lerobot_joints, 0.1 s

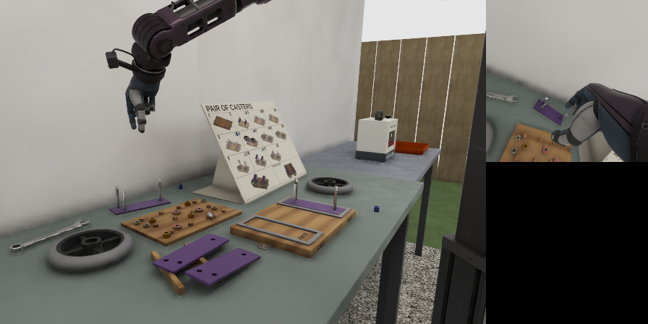R joints 87 82 -118 102 40 -66 107, 411 -493 229, 1 -1 -100, 41 -91 1, 29, tips 13 11 104, 13 68 105, 5 37 63, -8 34 55, -17 33 50. Torso joints 863. Base. Camera 290 268 307, -14 -97 -21, -99 15 1
{"j1.pos": 87.5, "j2.pos": 82.1, "j3.pos": -117.6, "j4.pos": 102.2, "j5.pos": 40.4, "j6.pos": -65.8, "j7.pos": 107.4, "grip.pos": 36, "thumb_x.pos": 12.8, "thumb_y.pos": 10.5, "thumb_z.pos": 104.3, "index_x.pos": 12.8, "index_y.pos": 68.4, "index_z.pos": 105.3, "middle_x.pos": 5.2, "middle_y.pos": 36.6, "middle_z.pos": 62.9, "ring_x.pos": -8.4, "ring_y.pos": 33.8, "ring_z.pos": 55.4, "little_x.pos": -17.5, "little_y.pos": 32.9, "little_z.pos": 49.7, "t1.pos": 862.8, "forward.pos": 0.0, "left.pos": 0.0, "turn_left.pos": 0.0}

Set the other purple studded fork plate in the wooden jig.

{"j1.pos": 87.5, "j2.pos": 82.2, "j3.pos": -117.6, "j4.pos": 102.2, "j5.pos": 40.4, "j6.pos": -65.7, "j7.pos": 107.4, "grip.pos": 37, "thumb_x.pos": 12.9, "thumb_y.pos": 10.4, "thumb_z.pos": 104.3, "index_x.pos": 12.7, "index_y.pos": 68.4, "index_z.pos": 105.3, "middle_x.pos": 6.0, "middle_y.pos": 36.6, "middle_z.pos": 62.4, "ring_x.pos": -8.6, "ring_y.pos": 34.6, "ring_z.pos": 55.7, "little_x.pos": -18.1, "little_y.pos": 32.9, "little_z.pos": 49.4, "t1.pos": 862.8, "forward.pos": 0.1, "left.pos": 0.2, "turn_left.pos": 1.3}
